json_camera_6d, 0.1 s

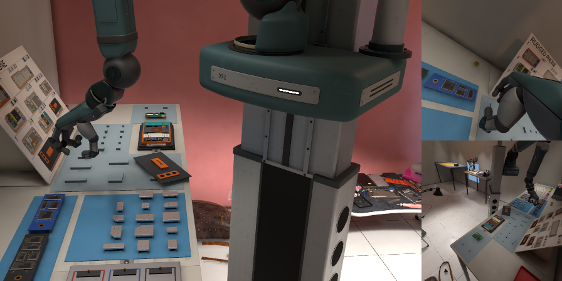R -300 38 1003, -3 92 38, -96 -13 25, 17, tips 17 24 106, 17 70 108, 6 43 74. Base. Camera 527, 3 -93 -38
{"arm": {"position": [-0.300, 0.038, 1.003], "rotation": [-0.278, 0.358, -0.891, -0.960, -0.134, 0.245], "gripper": 0.017, "thumb": [0.017, 0.024, 0.106], "index": [0.017, 0.070, 0.108], "middle": [0.006, 0.043, 0.074]}, "base": [0.000, 0.000, 0.000]}

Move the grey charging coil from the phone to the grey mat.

{"arm": {"position": [-0.300, 0.038, 1.003], "rotation": [-0.278, 0.358, -0.891, -0.960, -0.134, 0.245], "gripper": 0.018, "thumb": [0.017, 0.025, 0.106], "index": [0.017, 0.070, 0.107], "middle": [0.006, 0.043, 0.074]}, "base": [0.009, 0.000, -0.097]}
